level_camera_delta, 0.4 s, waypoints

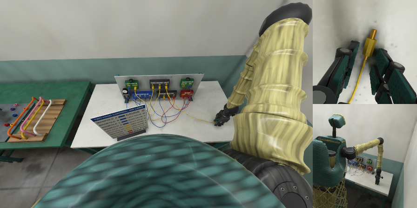R 538 844 388, 8 100 -1, -18 0 -98, 30. Base. Head -10 55. Camera 865, 0 82 57, 100 0 0

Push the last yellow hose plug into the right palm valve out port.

R499500500500500500470
